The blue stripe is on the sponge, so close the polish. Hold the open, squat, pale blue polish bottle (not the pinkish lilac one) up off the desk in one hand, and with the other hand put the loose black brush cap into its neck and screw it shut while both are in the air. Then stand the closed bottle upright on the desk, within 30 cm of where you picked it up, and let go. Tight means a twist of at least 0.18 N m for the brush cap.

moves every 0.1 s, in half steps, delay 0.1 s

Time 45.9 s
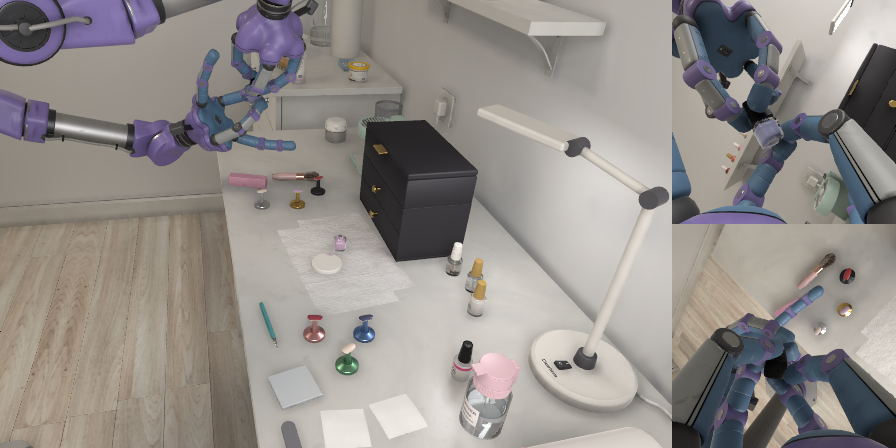C532 R473583515484589542509544410007t500485675i495517662m473511671r488477673 L472592518586453481502541409000t500506670i640500661m490497667r361500661

Rt498526481i495470497m536465474r533536474
Rt498526480i496468497m538465473r533539473
Rt497526479i496465497m540465472r534541471
Rt496527479i496464497m542465471
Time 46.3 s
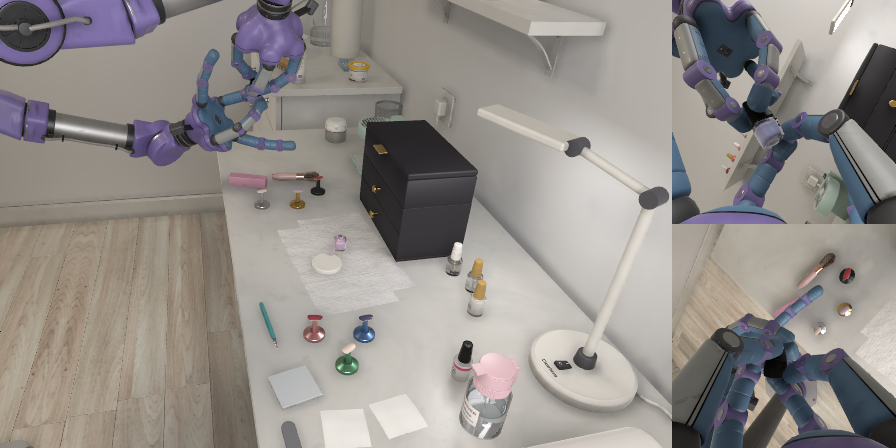C532 R473583515484589542509543410007t500485675i495517662m473511671r487477673 L472592518586453481502541409000t500506670i640500661m490498667r361500661

Rt496527479i495464496m544464471
Rt495527479m545464470
Rt495527478 Lt500512506i506500497m506492505r493500497
Rt494527478i494464496 Lt500527509m505469511
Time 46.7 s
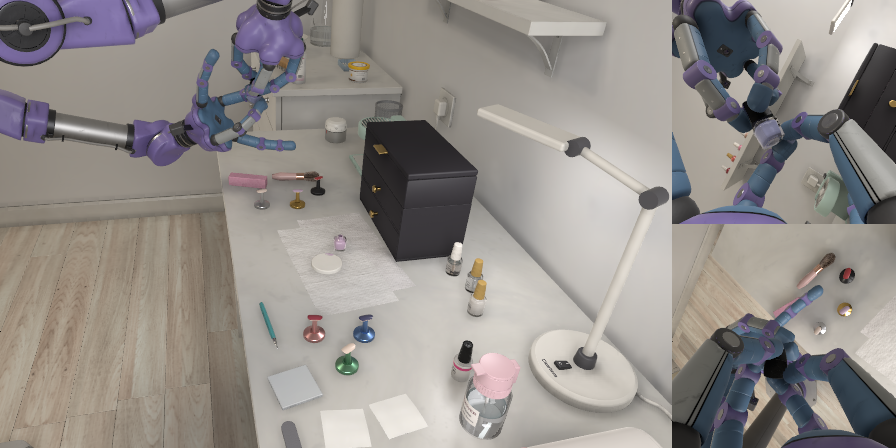C532 R473583515484589542509543410006t500485675i495517662m473511671r488477673 L472592518586453481502541409000t500506670i640500661m490498667r361500661

Rt494527478i495464496 Lt500524507
Rt494527478 Lt500518505m504470510
Rt494527478r535541470 Lt500508502m506487503
Rt494527478 Lt500503500m505497501
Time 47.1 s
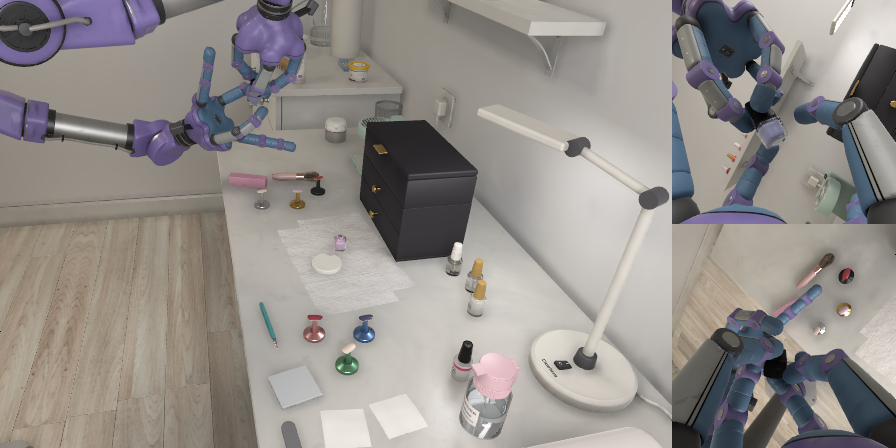C532 R474584515485590542509543410006t500485675i495517662m473511671r488477673 L472592518586453481502541409041t500530678i646500657m495469678r355500658

Rt494527478
Rt494527479m545464469 Lm501502500
Rt494527479 Lt500499500m500502500
Rt494526479
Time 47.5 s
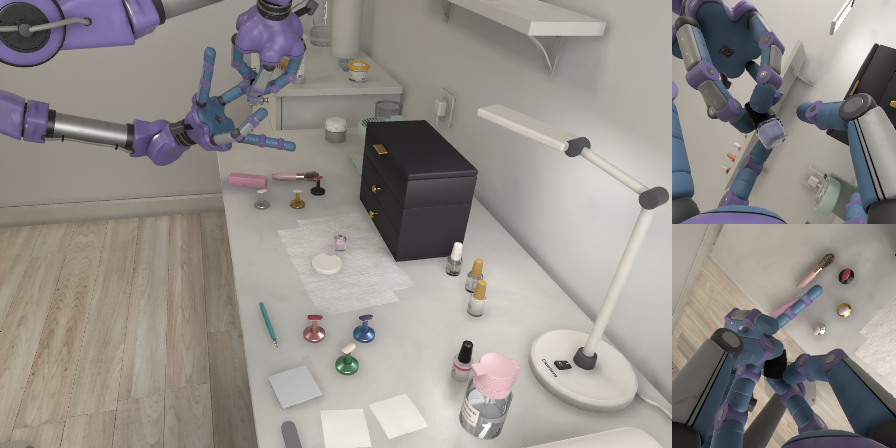C532 R474584515485590542509543410006t500485675i495517662m473511671r488477673 L472592518586453481502541409048t500533678i646500658m500466679r355500659

Rt494526479
Rt494526479
Rt494526479
Rt494526479 L494502501
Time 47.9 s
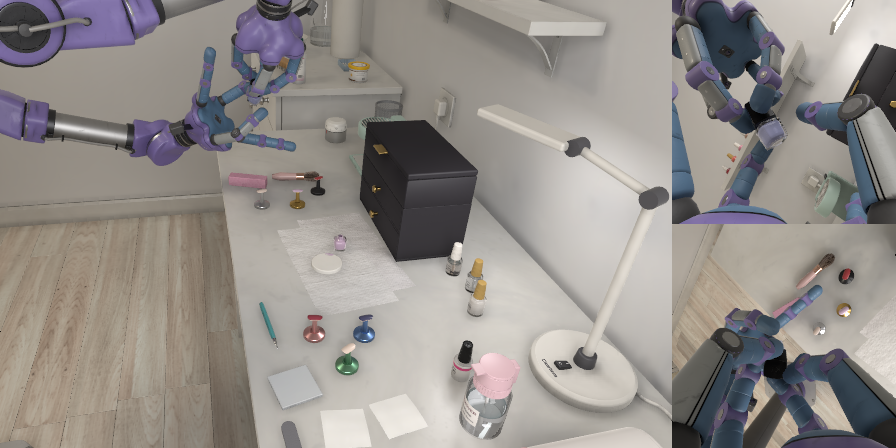C532 R473584515485590542509543410006t500485675i495517662m473511671r488477673 L472592518586453481502541409045t500533679i646500658m500467679r355500659

Rt494526479 L481510504
R499502497t494526479 L459522509
R502516485495498497500t494526479 L431530516
R504532467489494495500t494526479 L416528518
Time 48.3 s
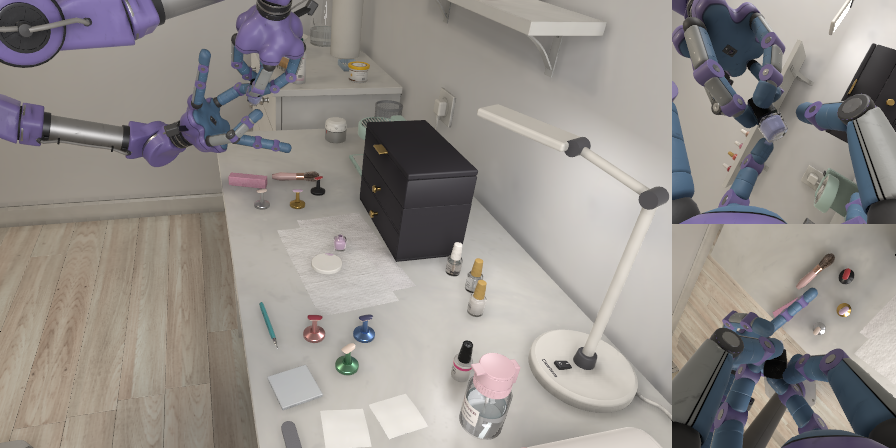C532 R473584515485590542509543410006t500485675i495517662m473511671r488477673 L468594519586453481502541409045t500533679i646500658m500467679r355500659

R505554447484490492500t494526480 L424522516
R506568433480488490500t494526480 L448514512
R506578426477486488500t494526480 L473506505
R506574426477486488500t494526480 L492502502
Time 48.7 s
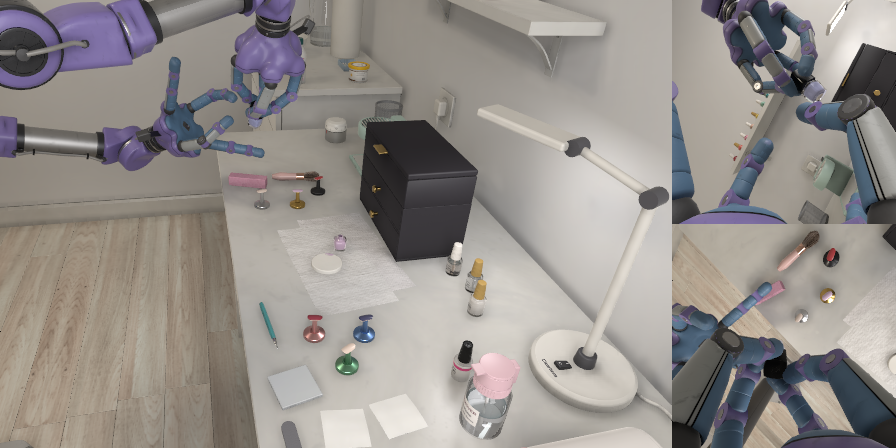C532 R475594504488594531517533407006t500485675i495517662m473511671r488477673 L453599522587454481502541409045t500533679i646500658m500467679r355500659

R506574426477486488500t494526480
R506576426476486490500t494526480
R505578428476486490500t494526480
R506580433477488488500t494526480
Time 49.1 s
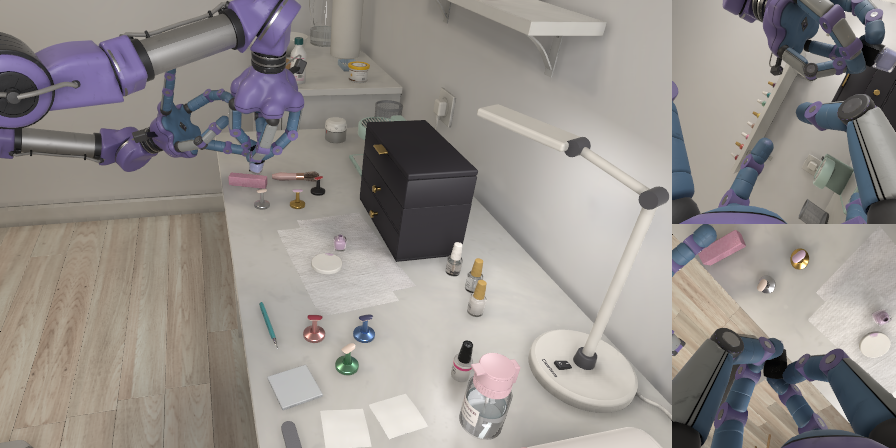C532 R476610488494599514529515406006t500485675i495517662m473511671r488477673 L451599522586453481502541409045t500533679i646500658m500467679r355500659

R505586447482490491500t494526480
R502588463487492494500t493526480
R503576481t493526480 L500500500
R500558496t493526480
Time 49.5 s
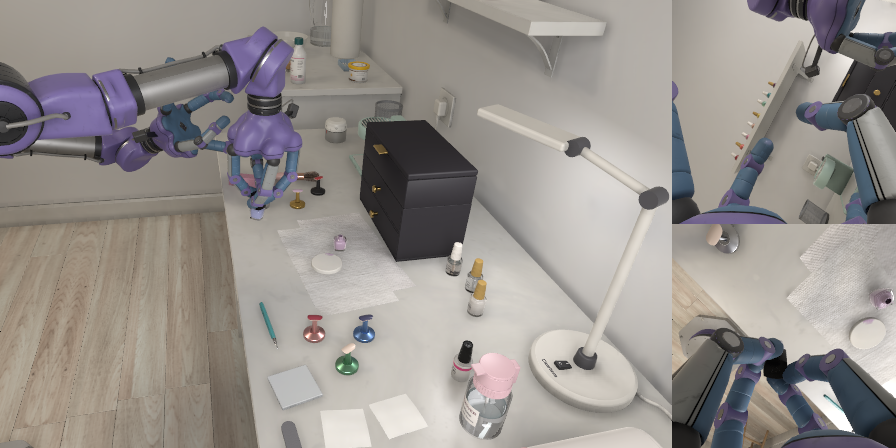C532 R478628476499600501537501407006t500485675i495517662m473511671r488477673 L452599522586453481502541409045t500533679i646500658m500467679r355500659

R500536500t493526480
R499522502t493526480
Rt493526480
R500502500t493526480
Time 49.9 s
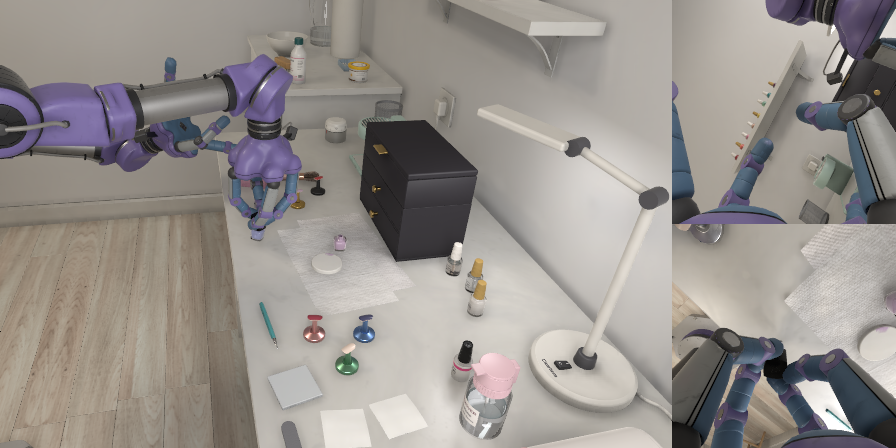C532 R478637475499600500538500407006t500485675i495517662m473511671r488477673 L451599522586453481502541409045t500533679i646500658m500467679r355500659

Rt493526480
Rt493526480
Rt493526480
Rt493526480
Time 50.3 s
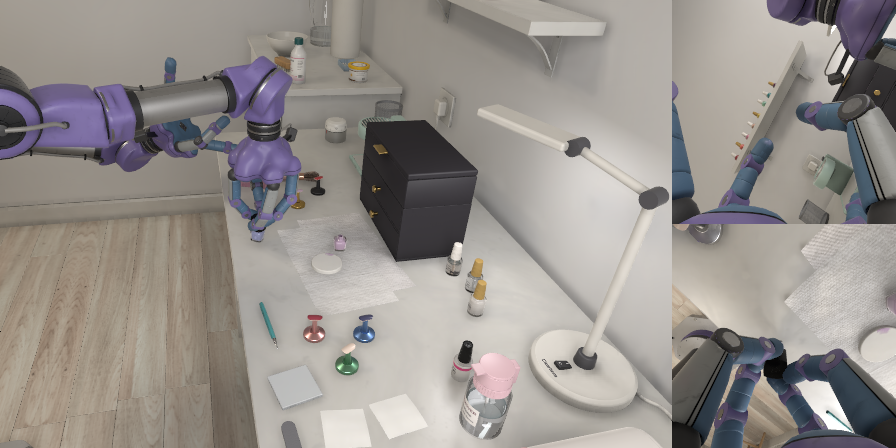C532 R478638475500600500538500407006t500485675i495517662m473511671r488477673 L451599522586453481502541409045t500533679i646500658m500467679r355500659

Rt493526480
Rt493526480
Rt493526480
R500504500t493526480
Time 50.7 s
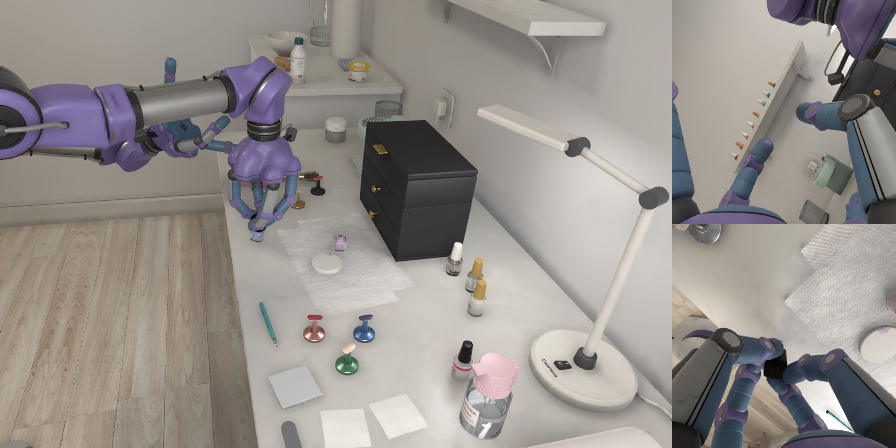C532 R478638475500600500538500407006t500485675i495517662m473511671r488477673 L451599522586453481502541409045t500533679i646500658m500467679r355500659

R500510500498500499500t493526480
R500512500t493526480
R500512500t493526480
R500510500t493526480
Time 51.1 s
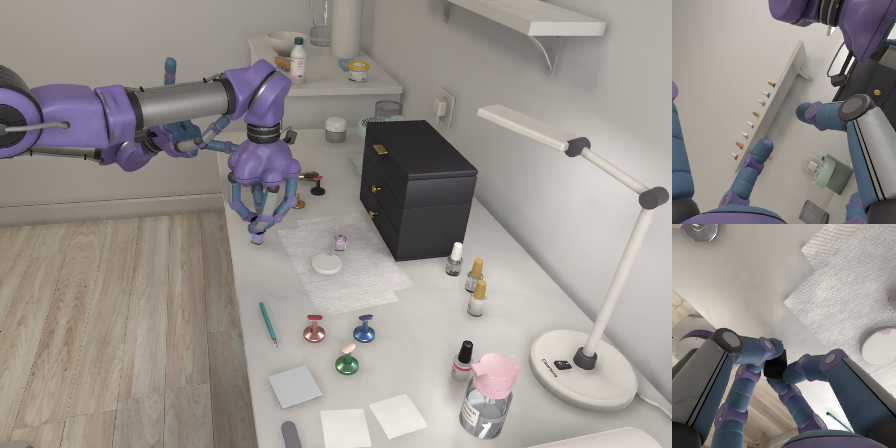C532 R478639475500600499537499407006t500485675i495517662m473511671r488477673 L451599522586453481502541409045t500533679i646500658m500467679r355500659

R500510500t493526480
Rt493526480
R500500500t493526480
Rt493526480
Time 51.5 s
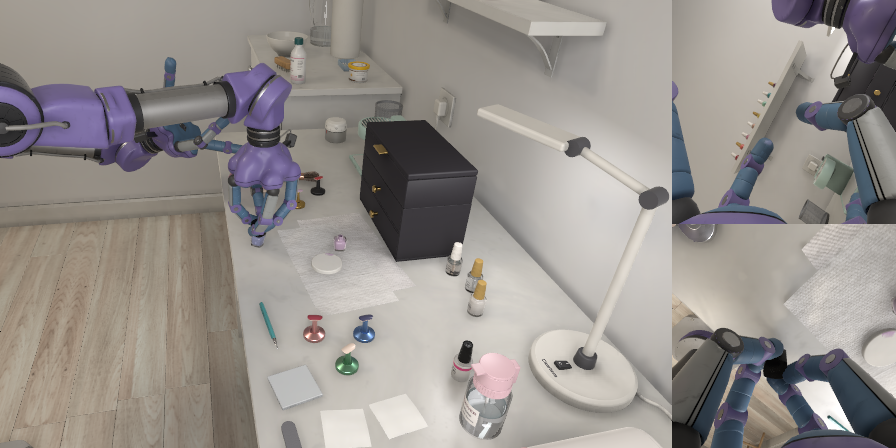C532 R478641475500600499537499407006t500485675i494517662m473511671r488477673 L451599522586453481502541409045t500533679i646500658m500467679r355500659

Rt493526480
Rt493526480
Rt493526480
Rt493526480
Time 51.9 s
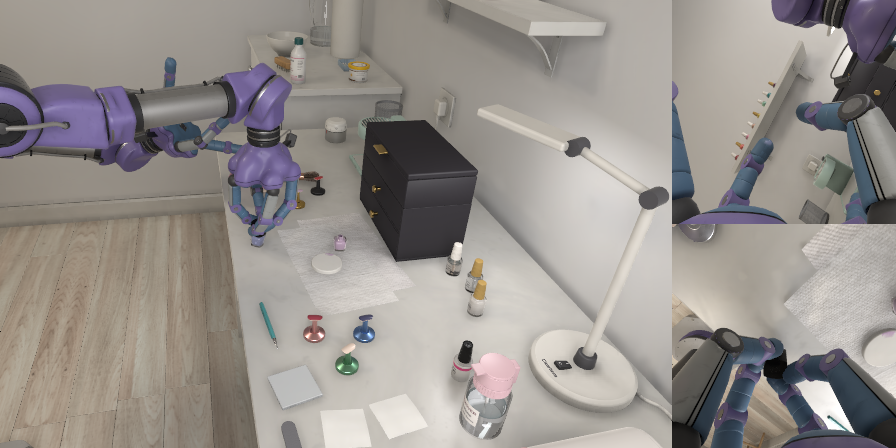C532 R478641475500600499538499407006t500485675i495517662m473511671r488477673 L451599522586453481502541409045t500533679i646500658m500467679r355500659

R500498500t493526480
R500492500t493526480
R500488500t493526480
Rt493526480
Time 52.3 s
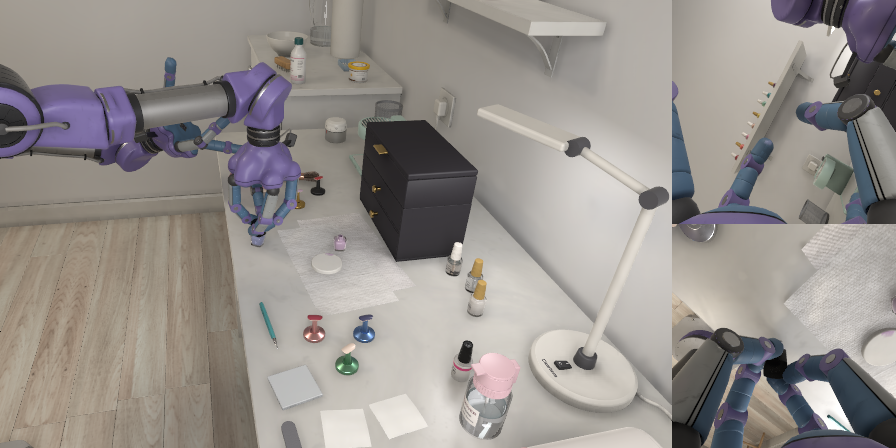C532 R478640475500600499537499407006t500485675i495517662m473511671r488477673 L451599522586453481502541409045t500533679i646500658m500467679r355500659

R500498500t493526480
Rt493526480
Rt493526480
Rt493526480
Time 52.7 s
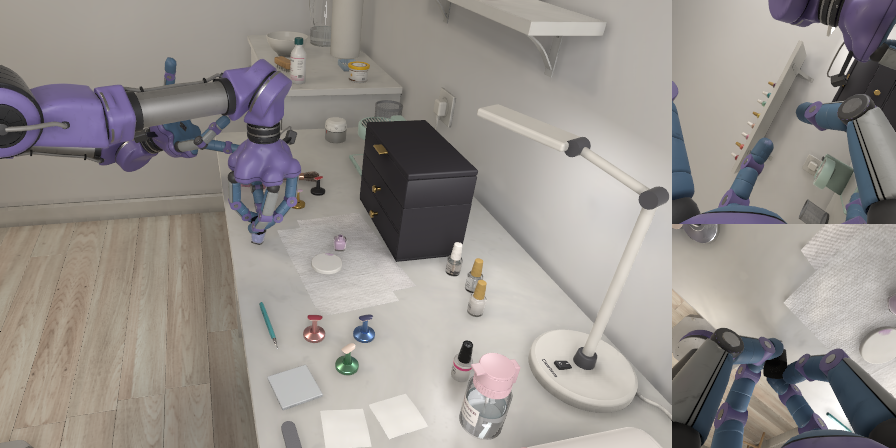C532 R478639475500600500538499407006t500485675i495517662m473511671r488477673 L451599522586453481502541409045t500533679i646500658m500467679r355500659

Rt494523482i498465499m544467473r532540474
Rt495518488i504468504m542473482r525538482
Rt496514491i508471506m540479487r519536487
Rt497511493i510472508m539483491r516534491
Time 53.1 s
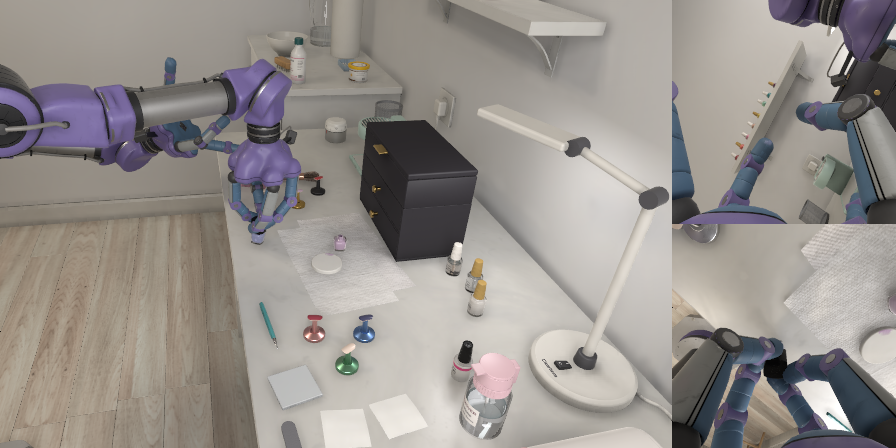C532 R478639475500600499538499407007t500485675i495517663m473511671r487477673 L451599522586453481502541409045t500533679i646500658m500467679r355500659

Rt497510494i511474508m537485493r513533493
Rt498510494i506475505m530485492r512532494
Rt498509495i490483494m516480488r513525493
Rt498506497i483498492m496479489r509515495
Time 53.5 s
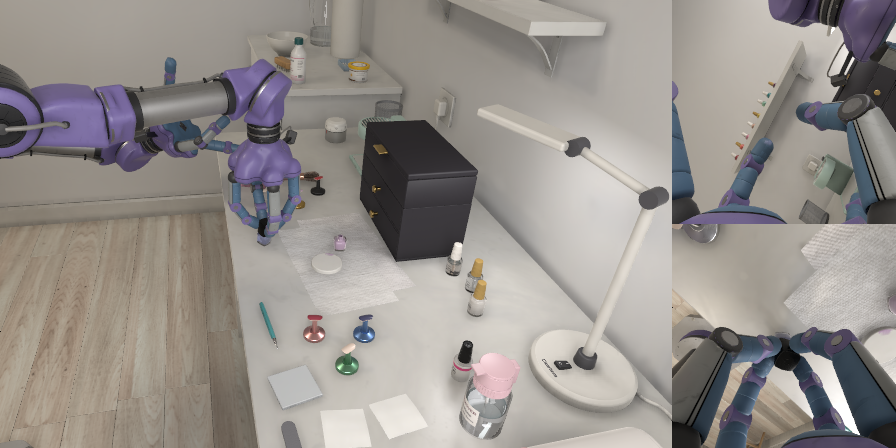C532 R478639475500600499538499407020t500483676i522496679m509523680r485493676 L451599522586453481502541409045t500533679i646500658m500467679r355500659

Rt499502499i486508494m485479490r506509497
Rt499501500i489511495m482479490r505507497
Rt499501500i490512495m482479490
Rt499500500i491511495m484478489r507507496
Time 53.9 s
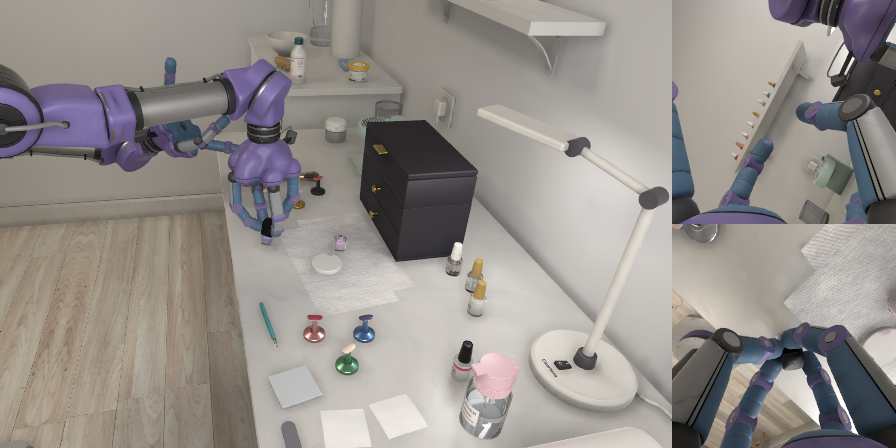C532 R478639475500600499538499407020t500485675i518491678m513525681r485500676 L451599522586453481502541409045t500533679i646500658m500467679r355500659

Ri492511496
hold
Rt500499500i493510496
hold
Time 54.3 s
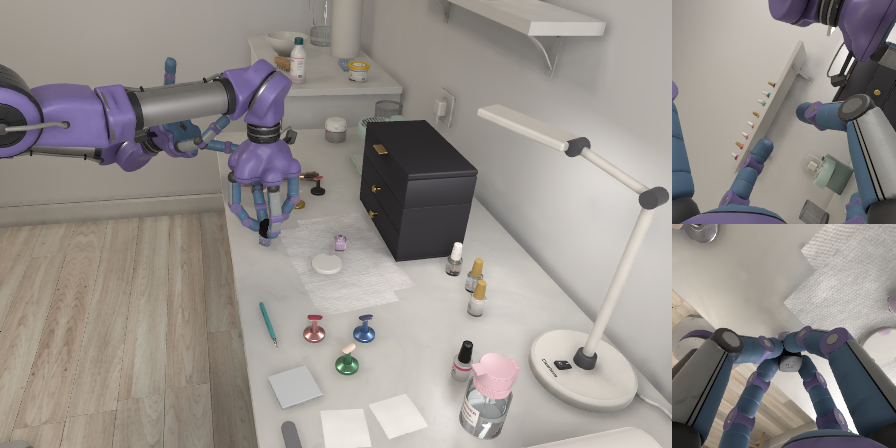C532 R478639475500600499538499407023t500485675i518496677m506527681r482497677 L451599522586453481502541409045t500533679i646500658m500467679r355500659

Rt500499501i494510497m491476488
Rt500503499i490503495m495478490r511503495
Ri490503494r511503494
hold
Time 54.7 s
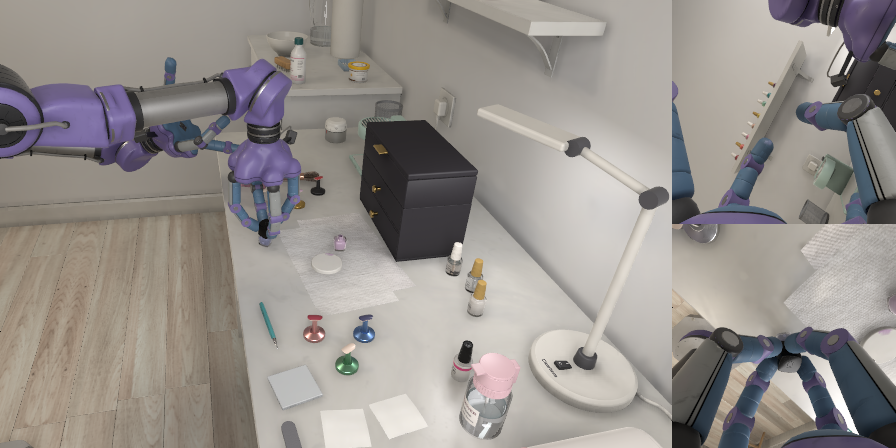C532 R478639475500600499538499407023t500484676i518497678m505527682r482496677 L451599522586453481502541409045t500533679i646500658m500467679r355500659

hold
Ri491505495m496480490r511506495
hold
hold
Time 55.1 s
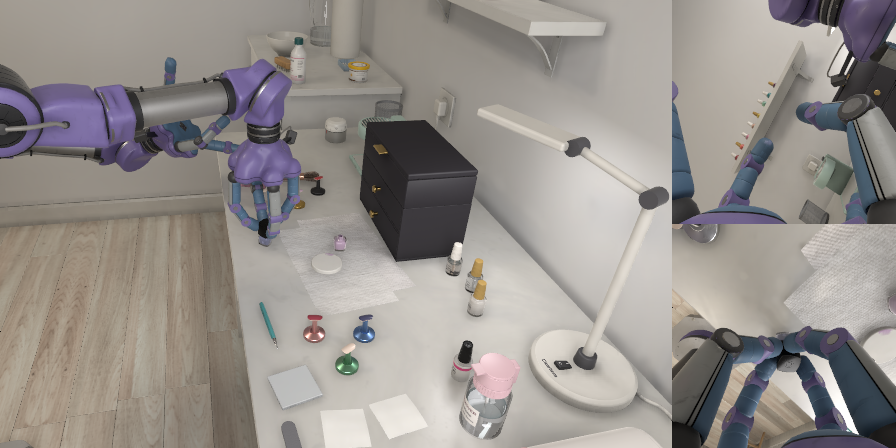C532 R478639475500600499538499407022t500484676i517496677m504526681r482495677 L451599522586453481502541409045t500533679i646500658m500467679r355500659

Rr511506494
hold
hold
R496500502497500493500r511507494
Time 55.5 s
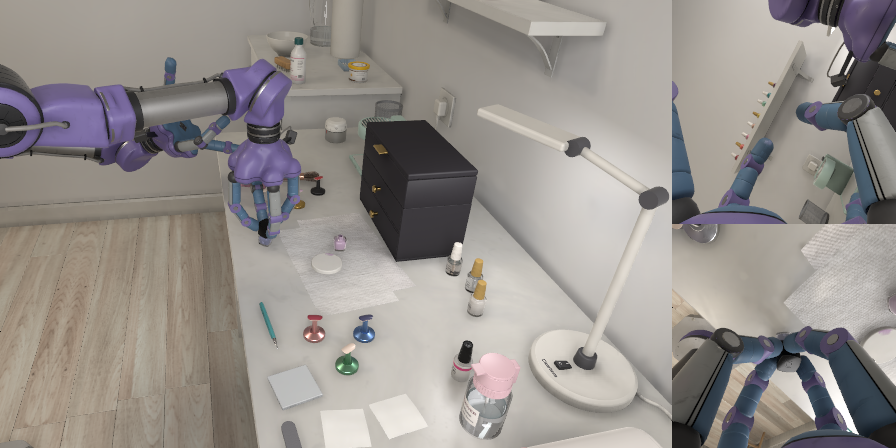C532 R478639475500600499538499407022t500484676i517496677m504526681r482495677 L451599522586453481502541409045t500533679i646500658m500467679r355500659

R492502505491500485500
R489506507489500484500i491506495
R494508506492500490500
R500500500500500500500
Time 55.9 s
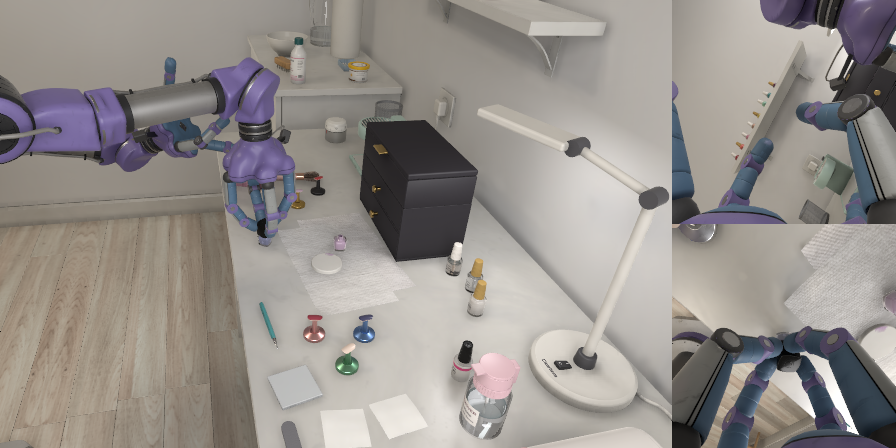C532 R477639476508600495537492407022t500484676i517496677m504526681r482495677 L451599522586453481502541409045t500533679i646500658m500467679r355500659

R501500498502500501500
hold
Rr511507495
R500500500
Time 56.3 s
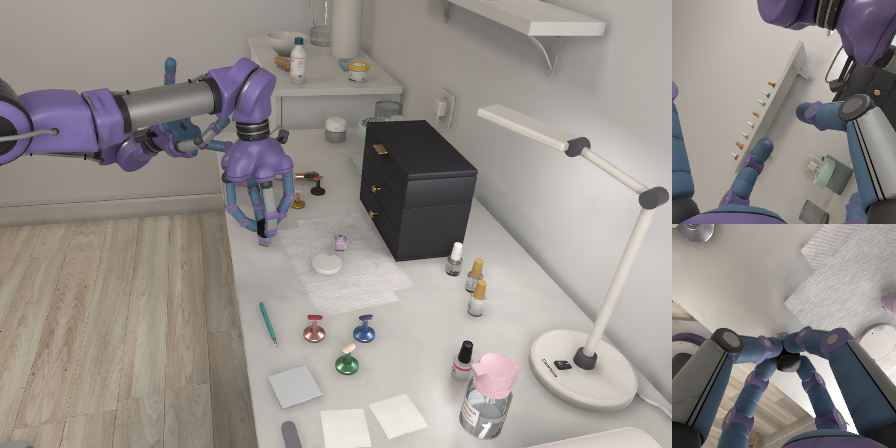C532 R477639476509599494537491407022t500484676i517496677m504526681r482495677 L451599522586453481502541409045t500533679i646500658m500467679r355500659

hold
hold
hold
Rm496479490
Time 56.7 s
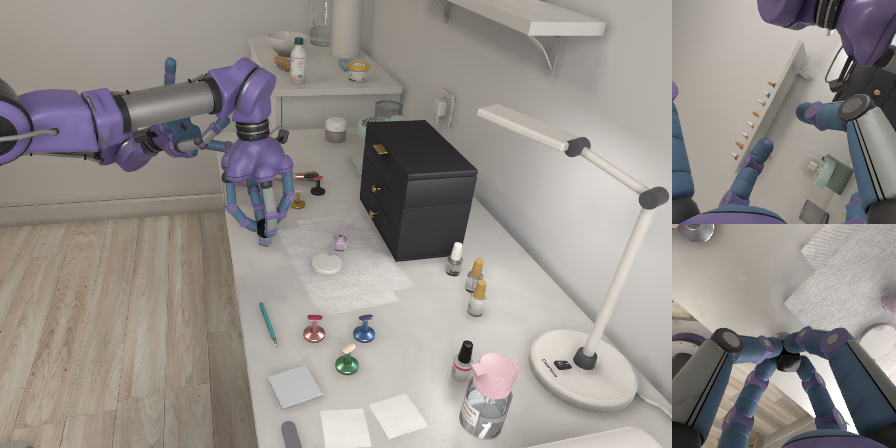C532 R477639476509599494537491407022t500484676i517496677m504526681r482495677 L451599522586453481502541409045t500533679i646500658m500467679r355500659

Rr511508494
hold
hold
hold
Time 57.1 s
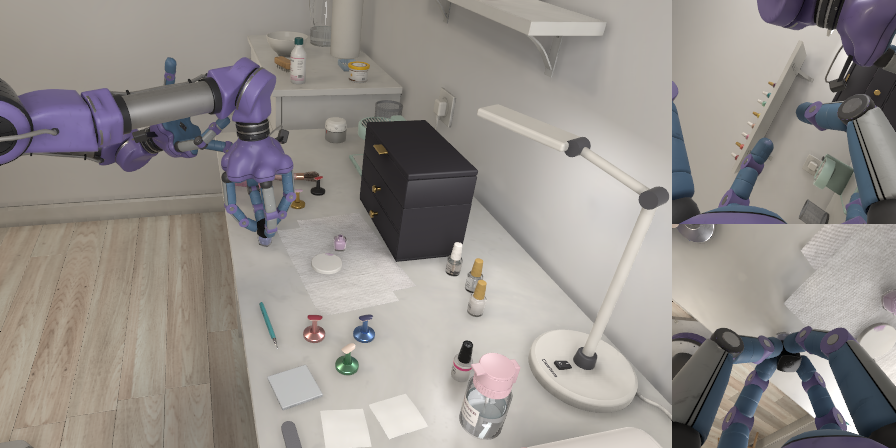C532 R477639476509599494537491407022t500484676i517496677m505526681r482495677 L451599522586453481502541409045t500533679i646500658m500467679r355500659

R500502500498500499500t500501499i495503497m498489495r506504497
R500504500t500499500i499500500m500499500r501500500
Rt500498500i502500500m500502500r498500500
Rt500496500i504500500m500504500r495500500
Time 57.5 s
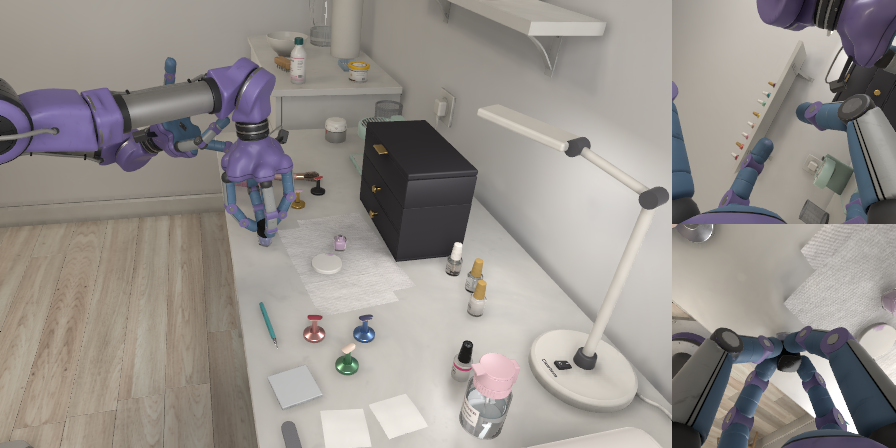C532 R477639476510599494537490408023t500484676i518496677m505526682r482495677 L451599522586453481502541409045t500533679i646500658m500467679r355500659

R498504499t500488501i512502500m498510498r488502500
Rt500486502i515504501m496511497r484504501
Rm496506498r488504502
Rt500494502i507503501m497501499r494503501
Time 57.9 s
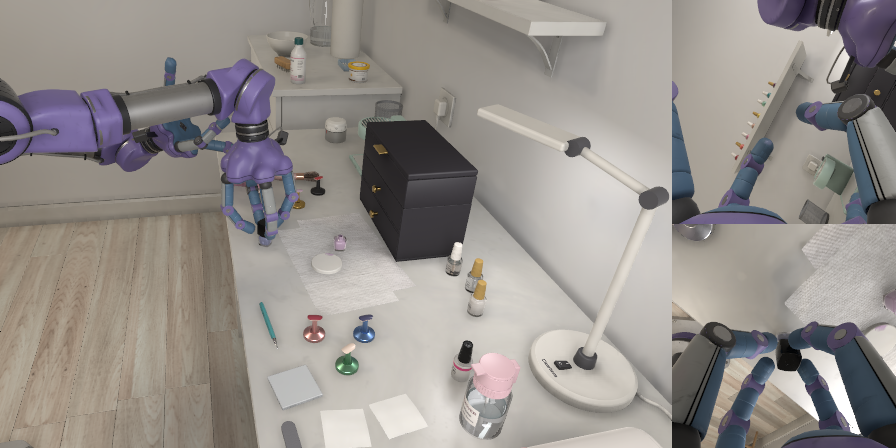C532 R477640476509599493537490408041t500473677i527497677m503534680r472496677 L451599522586453481502541409045t500533679i646500658m500467679r355500659

Rt500497501i502501501r499502501
Rt500498501m499498500
hold
R500494500
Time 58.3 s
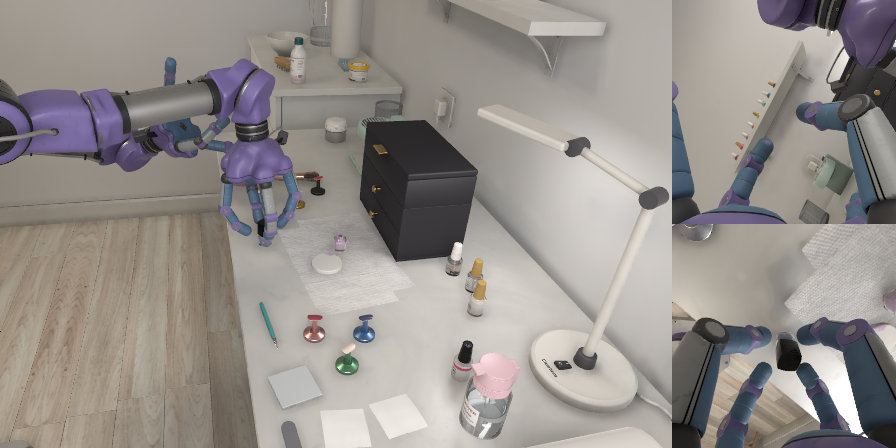C532 R477640476509599494537490408049t500467679i534500679m500535679r466500679 L451599522586453481502541409045t500533679i646500658m500467679r355500659

R500486500m500499500
R502472501
R502458501
R503438495
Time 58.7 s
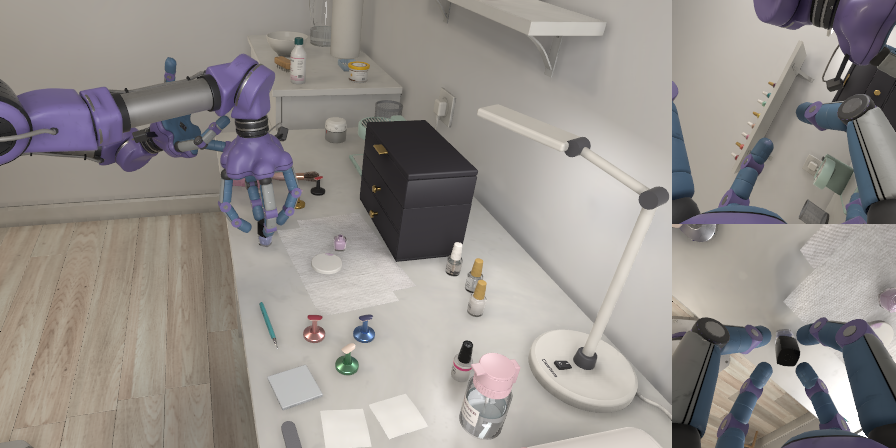C532 R477637476509599494537491408048t500467679i533500679m500534679r466500679 L451599522586453481502541409045t500533679i646500658m500467679r355500659

R505426489502500501500
R512418481
R515420476
R513434480
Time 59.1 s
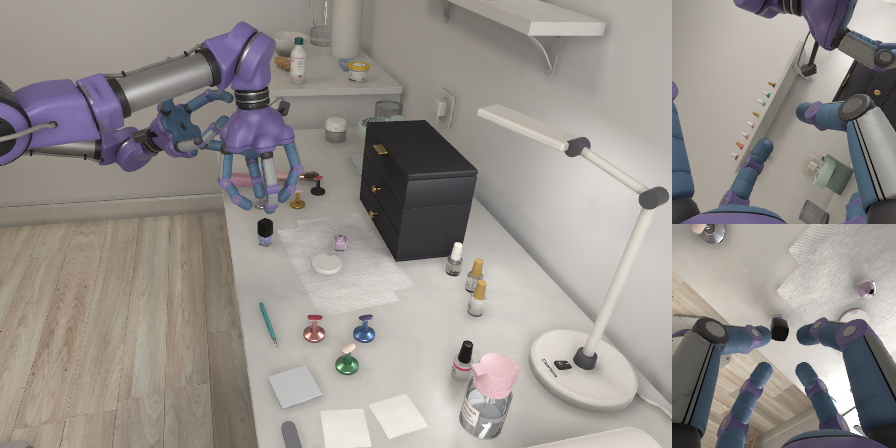C532 R478622474510599495537492408048t500467679i533500679m500534679r466500679 L451599522586453481502541409045t500533679i646500658m500467679r355500659

R510456485
R505478492
hold
hold
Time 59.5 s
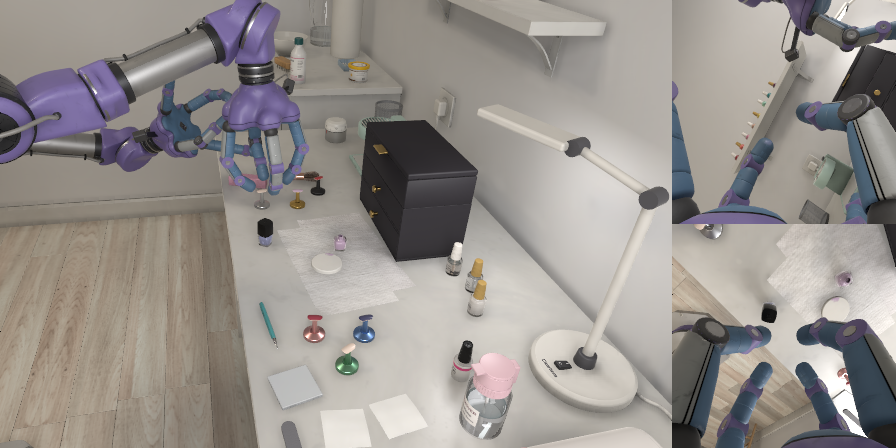C532 R480612471509599495537492407048t500467679i533500679m500534679r466500679 L451599522586453481502541409045t500533679i646500658m500467679r355500659

hold
R500500500
hold
hold
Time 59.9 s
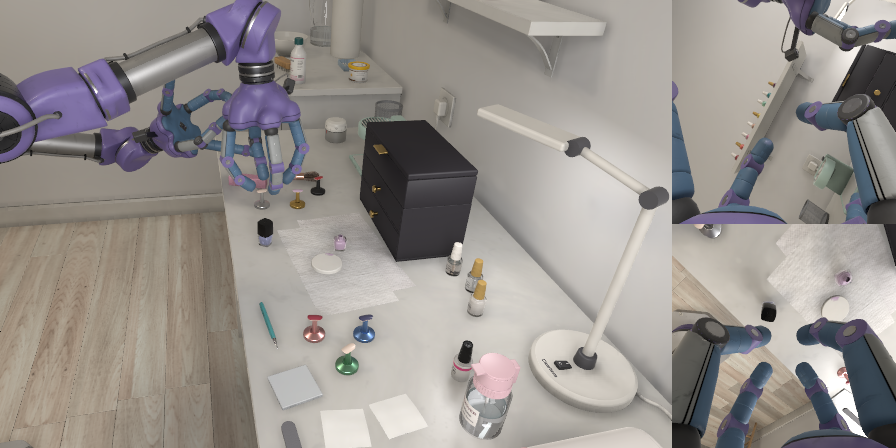C532 R480612470509599494537491407048t500467679i533500679m500534679r466500679 L451599522586453481502541409045t500533679i646500658m500467679r355500659

hold
hold
hold
hold
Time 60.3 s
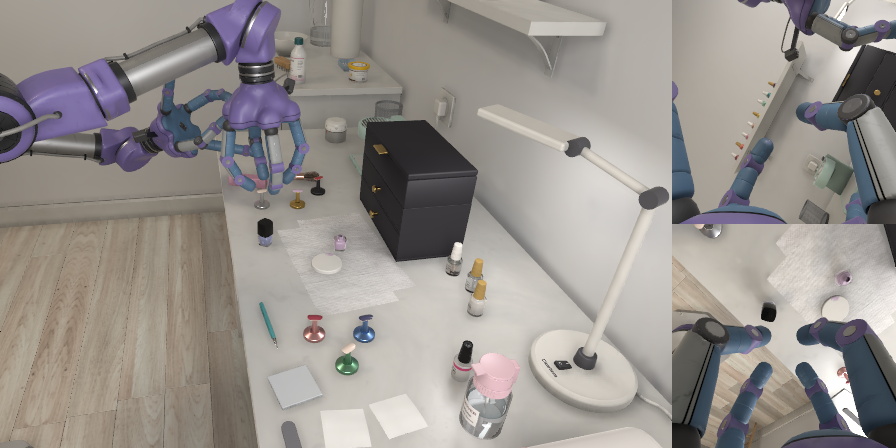C532 R480612470509599494537491407048t500467679i533500679m500534679r466500679 L451599522586453481502541409045t500533679i646500658m500467679r355500659

hold
hold
hold
hold
